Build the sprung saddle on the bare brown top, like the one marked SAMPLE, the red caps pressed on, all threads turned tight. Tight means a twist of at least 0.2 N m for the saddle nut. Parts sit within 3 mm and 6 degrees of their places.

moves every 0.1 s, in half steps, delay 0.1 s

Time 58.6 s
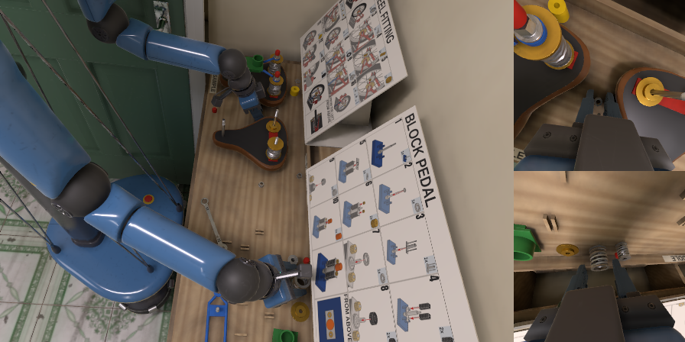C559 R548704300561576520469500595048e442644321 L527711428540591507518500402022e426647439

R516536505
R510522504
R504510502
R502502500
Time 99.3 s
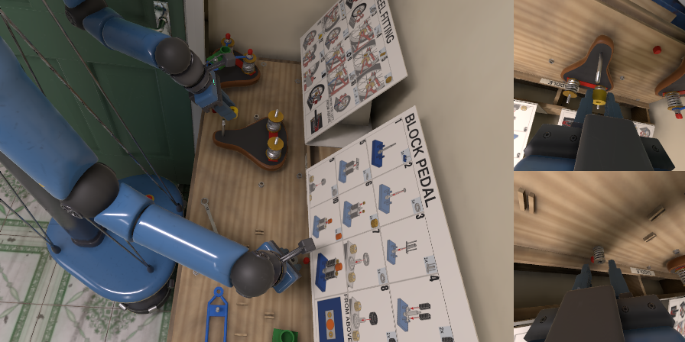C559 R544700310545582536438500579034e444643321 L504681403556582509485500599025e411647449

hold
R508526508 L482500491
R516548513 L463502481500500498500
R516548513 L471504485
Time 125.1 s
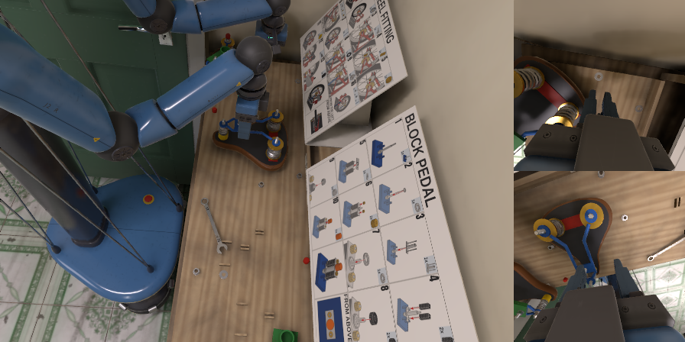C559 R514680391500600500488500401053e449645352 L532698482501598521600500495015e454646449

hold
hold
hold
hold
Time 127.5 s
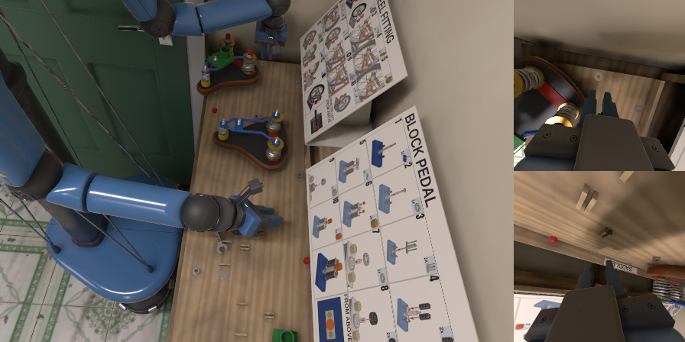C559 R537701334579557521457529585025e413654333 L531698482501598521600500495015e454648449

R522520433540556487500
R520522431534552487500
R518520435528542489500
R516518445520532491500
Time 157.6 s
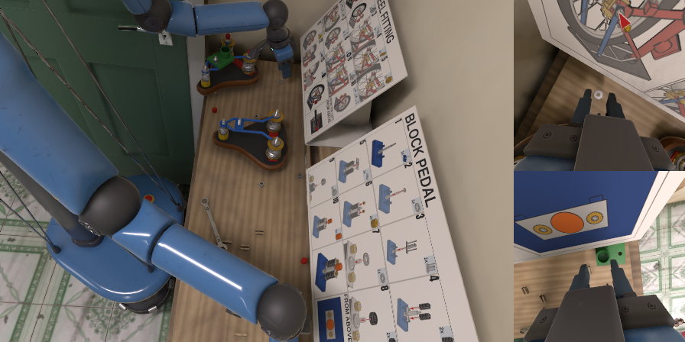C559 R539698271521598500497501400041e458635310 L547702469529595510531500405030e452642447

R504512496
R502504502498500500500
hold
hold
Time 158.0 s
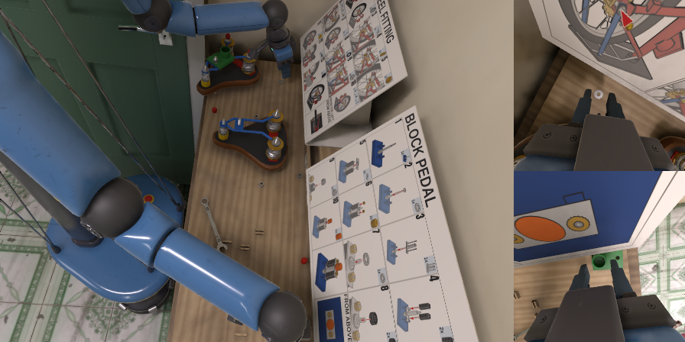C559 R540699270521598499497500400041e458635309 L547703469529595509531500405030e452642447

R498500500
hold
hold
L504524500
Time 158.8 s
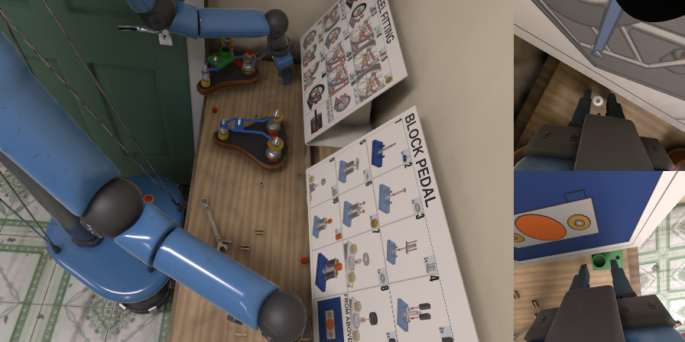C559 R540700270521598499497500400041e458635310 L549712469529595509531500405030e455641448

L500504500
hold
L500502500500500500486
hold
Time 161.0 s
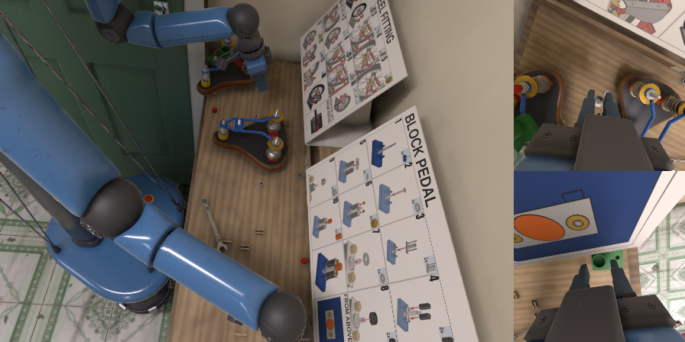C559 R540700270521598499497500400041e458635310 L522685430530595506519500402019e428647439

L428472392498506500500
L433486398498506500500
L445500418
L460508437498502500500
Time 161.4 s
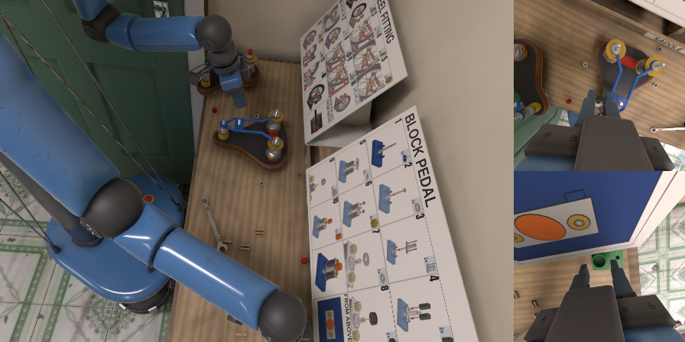C559 R540700270521598499497500400041e458635310 L508681409531595505515500401019e422648440

L477508463
L489504484
hold
L498500498
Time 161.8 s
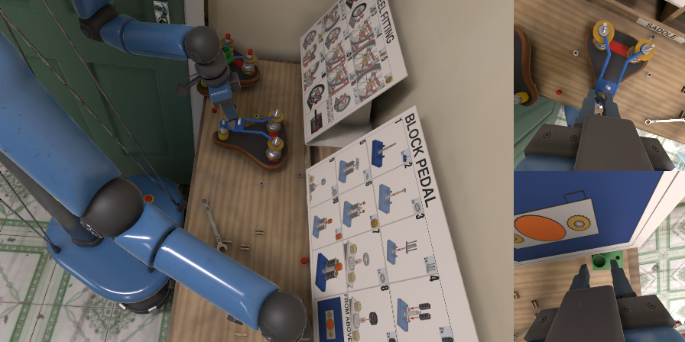C559 R540700270521598499497500400041e458635310 L505682404531595504515499401019e421648440

hold
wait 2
R504524500 L490500492500502500500
R506548500 L481502485
R506546500 L486504486
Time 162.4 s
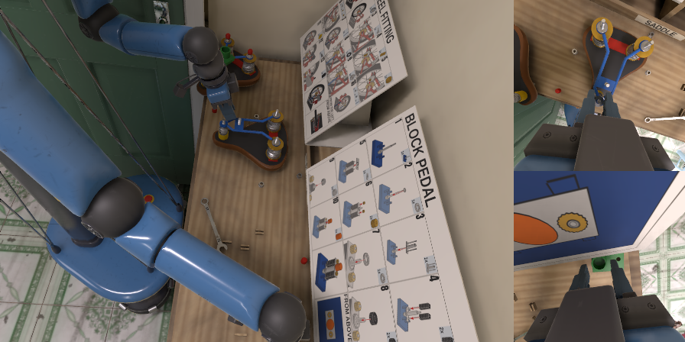C559 R540705270521598499497500400041e460634309 L503682402531595504514499401019e420648441

R506532500500500500481 L492506492
R502518502 L496508498
L500510500
R500500500 L500510502
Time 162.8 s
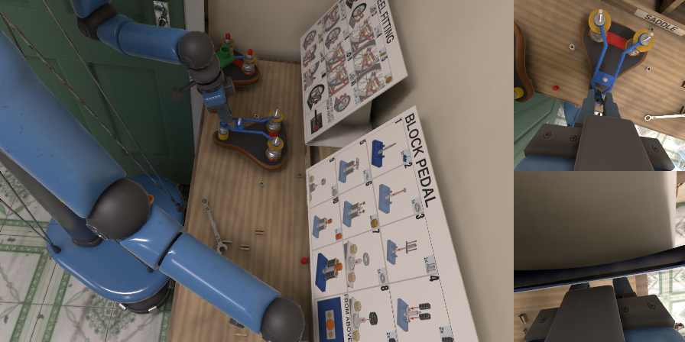C559 R541710270521598499497500400041e461633308 L502684401531595504514499401019e419648441

L498510502
R500498500
hold
hold
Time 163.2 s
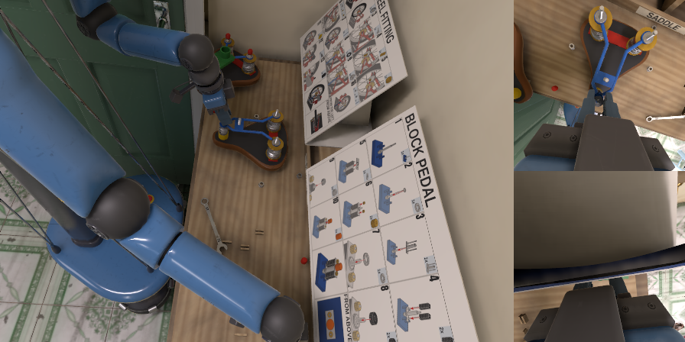C559 R541710270521598499497500400031e461632308 L502686401530595504514499401019e419648442

hold
L500500500
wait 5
R500498498
hold
hold
hold
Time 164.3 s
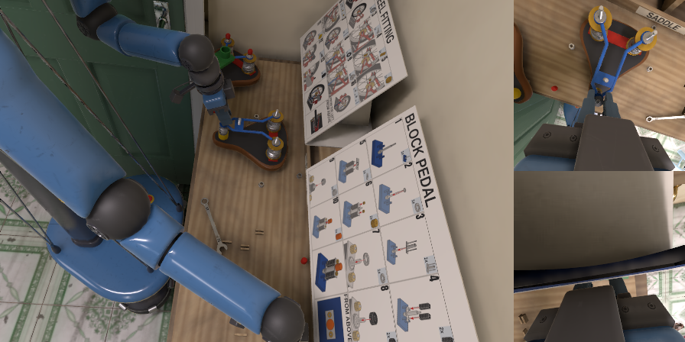C559 R541709270521598499497500400031e461632308 L502686401531595504514499401019e419648442

L500508500
L500516500
hold
hold
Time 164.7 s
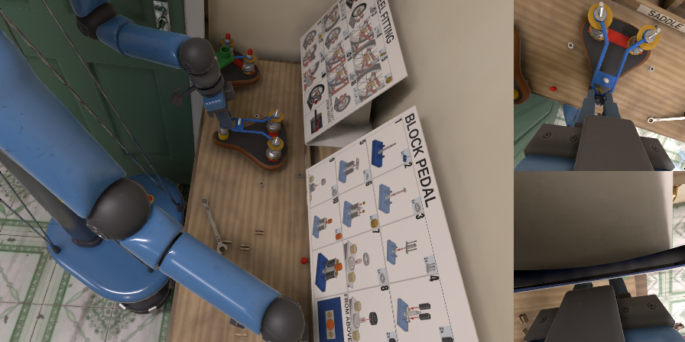C559 R541709270521598499497500400031e461632308 L502688401530595504514499401019e419648442

L500500500
hold
L498500500500500500509
hold
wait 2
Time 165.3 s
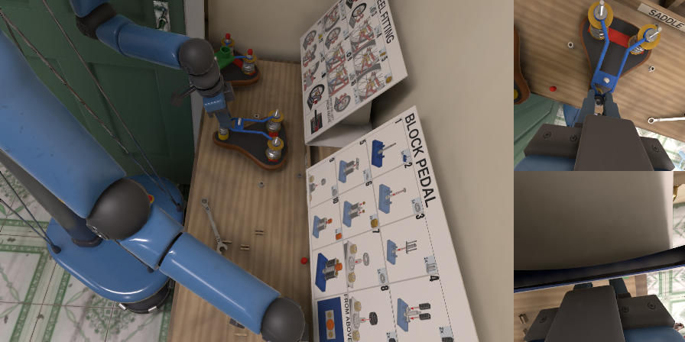C559 R541709270521598499497500400031e461632308 L502688401530595504514499401024e418648442

hold
hold
R494468504500502500500 L490474512502502504500
R491440516502504500500 L477454531502506510500
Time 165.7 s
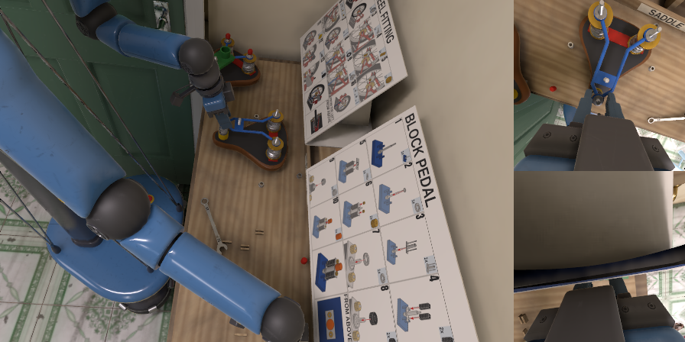C559 R541707270521598499496500400031e460633309 L501686402529595504514500401028e418648442

R484442563504512504500 L450478564499514524500
R480460609506522508500 L429514588497522534500
R478470631506532510500 L433528584497520530500
R478474637506538510500 L448526564497516520500
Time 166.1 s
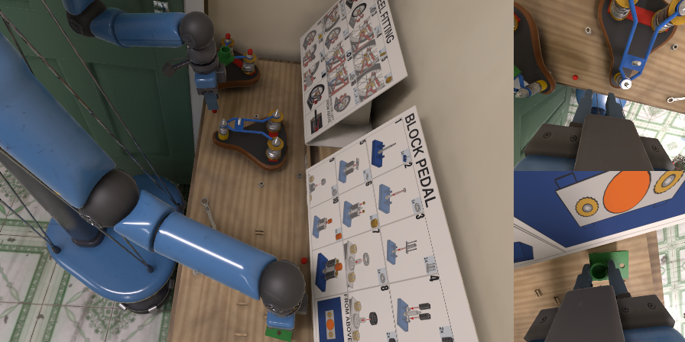C559 R537697289517599500481503402031e453639319 L489686417510599500501500400028e410647444

R478476635506544512500 L471518537498508510500
R478478631504550512500 L488508514500502504500
R480478629500554512500
R480478631498556510500 L500500500
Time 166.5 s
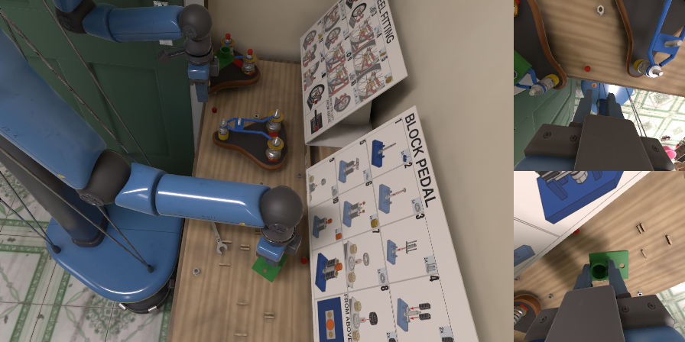C559 R532692318508600497447502415031e449642329 L485688422506600498497499400028e406646445

R478476633496558506500
R478476633492560504500
R478474633492560502500
R480474631492558498500
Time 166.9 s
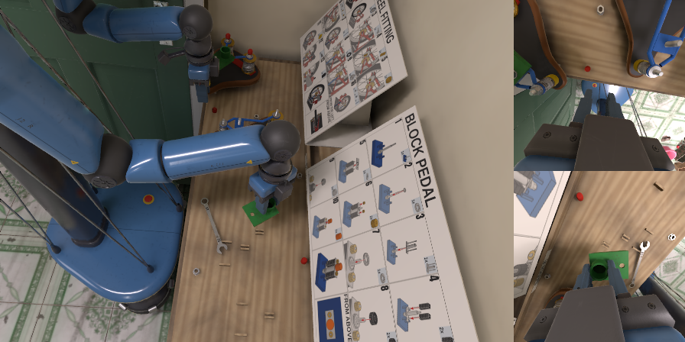C559 R528686347502599490416496446031e449642338 L485688422506600499497499400028e406646444

R482476631490554496500
R482476629490548494500
R482476623492540494500
R484478613496532494500
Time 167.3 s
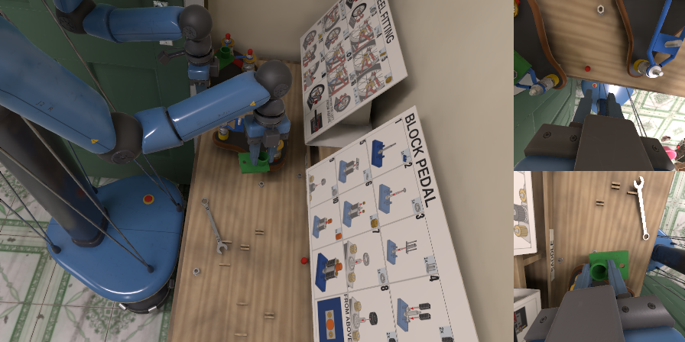C559 R524681374501598481402497480031e453639350 L485688422506600499497499400028e406646444

R487480594498524494500
R490486570498514496500
R495492540500508498500
R499496516
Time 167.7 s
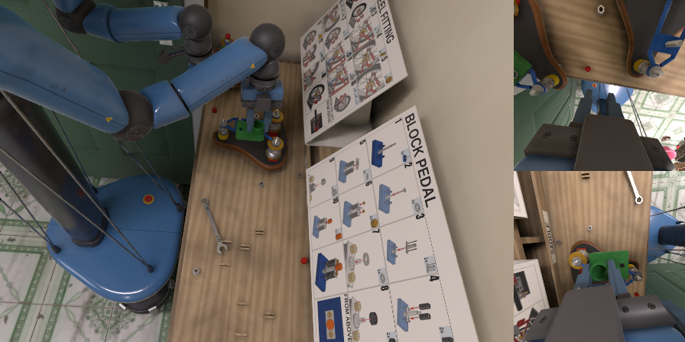C559 R521678390502598479400500493031e455635358 L485688423506600499497499400028e406646444

R500498504500500500500
hold
hold
hold
R499498518
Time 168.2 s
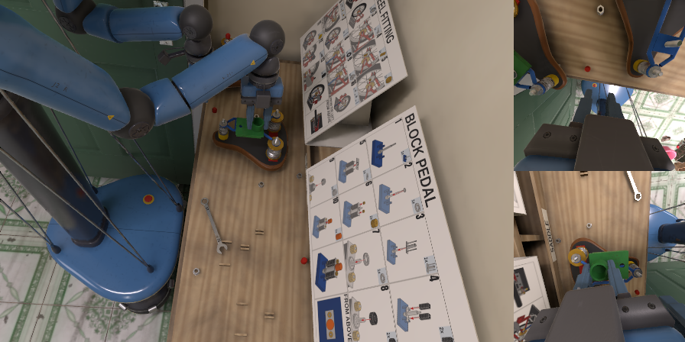C559 R522678391502598479400500493031e456635359 L485688422506600499497499400028e406646444

R497500536
R495500542
R497500540
R499502526
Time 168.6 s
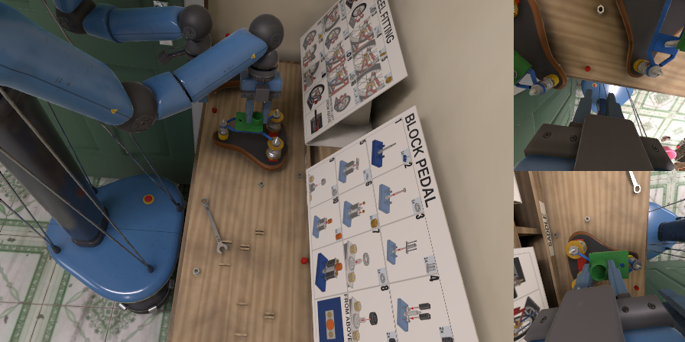C559 R521678398502598479400500493031e457633363 L485688422506600499497499400028e406646444

R498504510
R500506502502500500500
R500508500
R500508500
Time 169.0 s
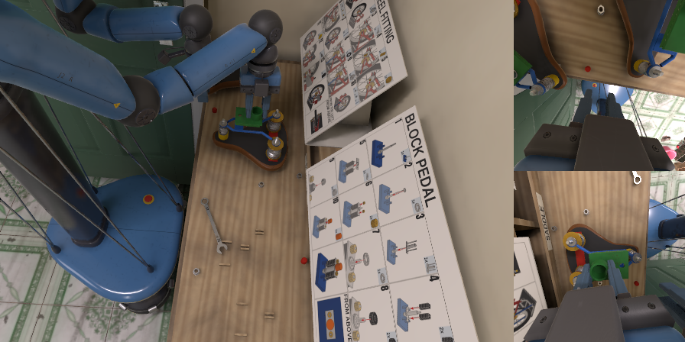C559 R521679400502598480400500493031e457632364 L485688422506600499497499400028e406646444

R500508500
R500508500
R500508500
R498508500
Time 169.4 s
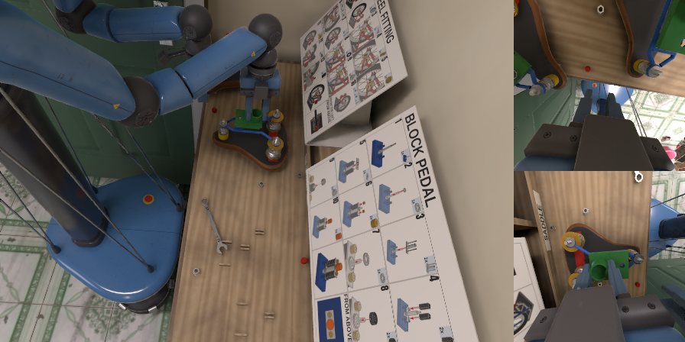C559 R521681400502598480400500493031e457632364 L485688422506600499497499400028e406646444

R498508498
hold
R500502500
hold
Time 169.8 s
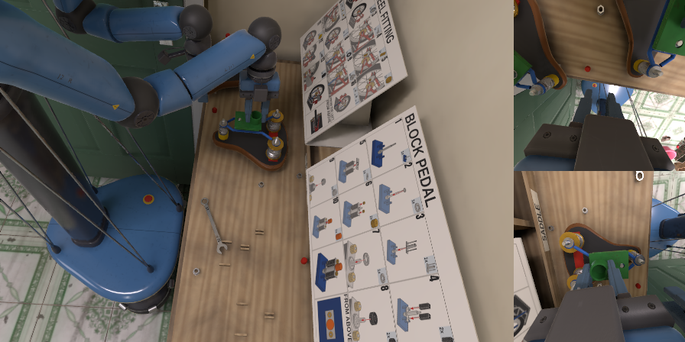C559 R521683400502598480400500493031e457633363 L485688422506600499497499400028e406646444

hold
R500512500
R500524500
R500520498
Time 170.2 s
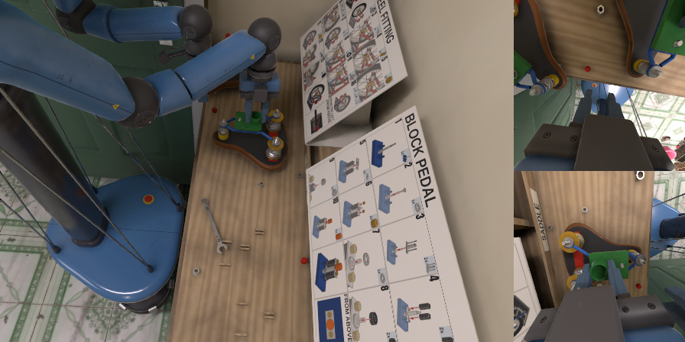C559 R521685400502598480400500493031e457633363 L485688422506600499497499400028e406646444

hold
hold
R498498500
R498498500500500500510
R498498500500500500508
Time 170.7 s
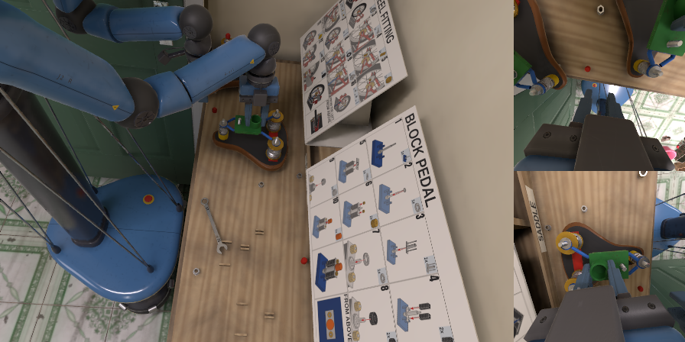C559 R521687400502598480400500493031e457633363 L485688422506600499497499400028e406646444

R500500500
R500500500
hold
hold
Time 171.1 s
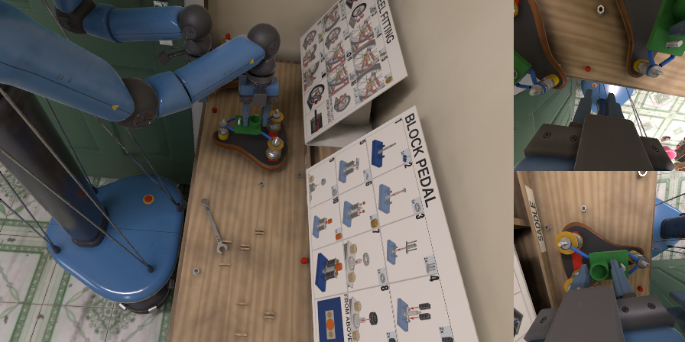C559 R521687400502598480400500493039e457633363 L485688422506600499497499400028e406646444

hold
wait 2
R500474500
R502452494500498500500
R507464462504488504500
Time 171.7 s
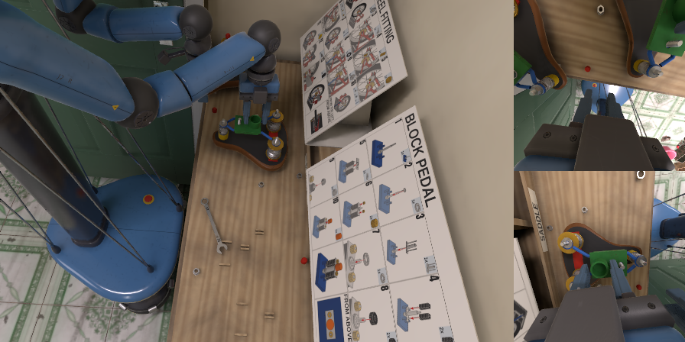C559 R521681400502598480400500492039e457633363 L485688422506600499497499400028e406646444

R512490426510478508500
R515512401516468509500
R517526395520462507500
R517530403518464503500
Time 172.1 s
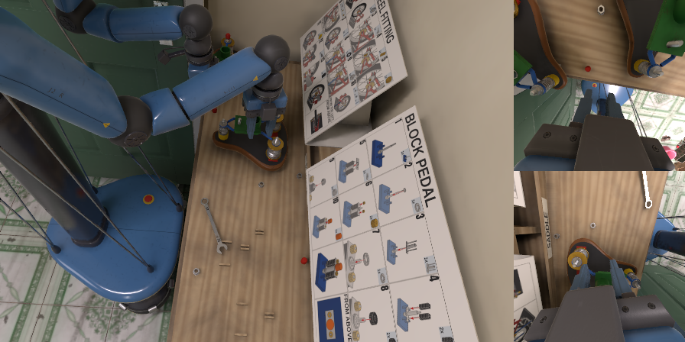C559 R524683381499600491405497470039e454638351 L485688422506600499497499400028e406646444

R515526415514470502500
R512520434510478500500
R508516450506486500500
R505510470
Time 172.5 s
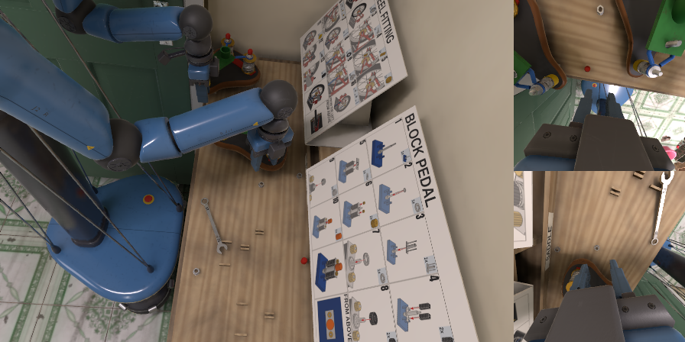C559 R527687365500600500411500454039e451640343 L485688422506600499497499400028e406646444

R502504486500498500500
R500502494
R500500498
hold
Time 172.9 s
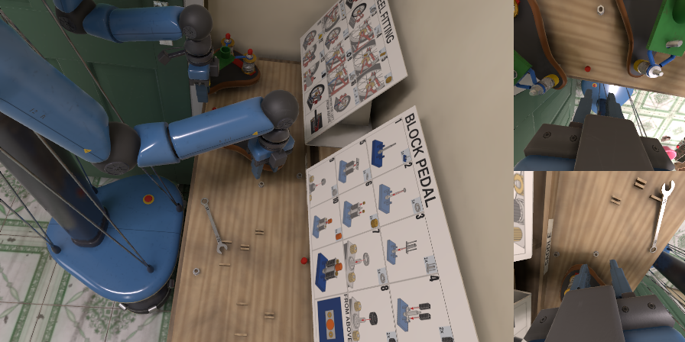C559 R527688363500600500412500453039e451641342 L485688422506600499497499400028e406646444

hold
L466500515500500502500
L429500532
L401500545500500504500
L388500552502500508500
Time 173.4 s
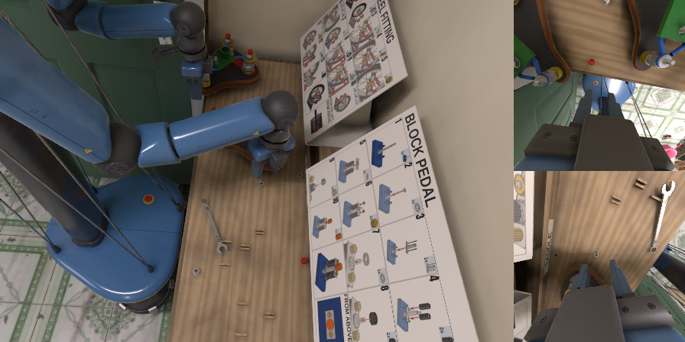C559 R528688363499600500412500453039e451641342 L475688427504600499497499400028e393643447

L401500545
L427500532502500504500
L461500517
L484500507
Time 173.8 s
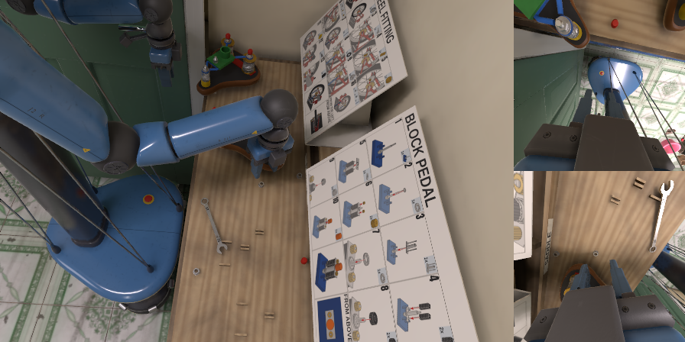C559 R527688364500600500412500453039e451641342 L456688436501600500497500400028e376636446

hold
L500500502
hold
L498500500
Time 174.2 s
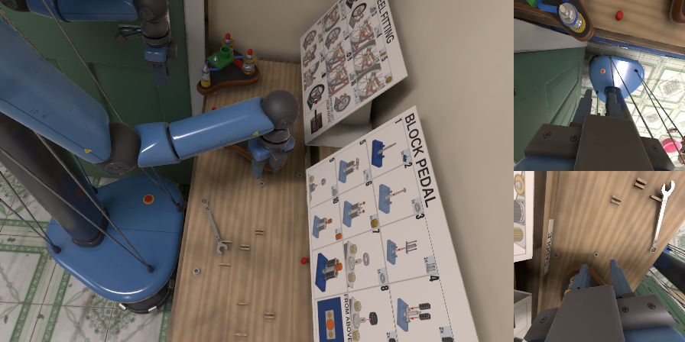C559 R527688363500600500412500453039e451641342 L455688436500600500497500400028e376636446

R498498504500500498503
R493488532502498500500
R484478567504498500500
R475468599508498500500
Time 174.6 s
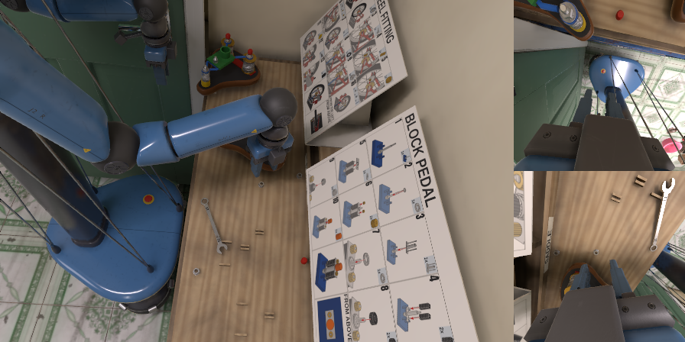C559 R526686368500600501412501452042e451640344 L455688436500600500497500400028e376636446

R466464623512496502500
R462464635516494503500
R460470637518494505500
R462476637518494507500
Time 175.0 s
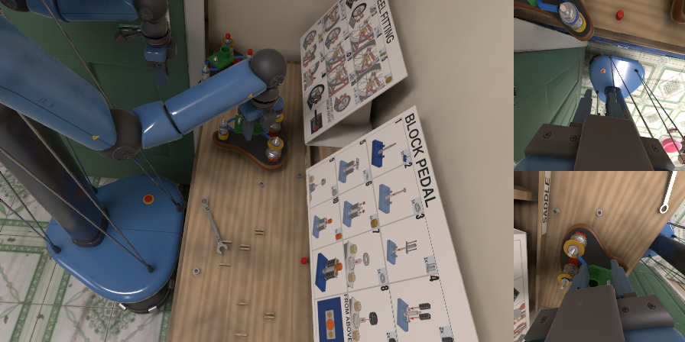C559 R519679395499599510414504449042e452639353 L455688436500600500497500400028e376636446

R463482639520494509500
R461484639520496511500
R461486639518496513500
R461486641516496513500
